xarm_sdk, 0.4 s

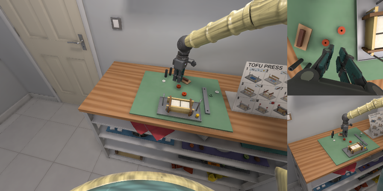R 838 -191 120, -1 0 -100, -81 59 0, 19. Base. Camera 132 3 640, 71 3 -70, 5 -100 0
arm.set_servo_cartesian([838.0, -190.6, 120.0, 179.8, -0.4, -125.9])
arm.set_gripper_position(141)
base.move(0.0, 0.0, 0.0)

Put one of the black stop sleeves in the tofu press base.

arm.set_servo_cartesian([922.4, -162.2, 124.2, 180.3, -0.2, -91.1])
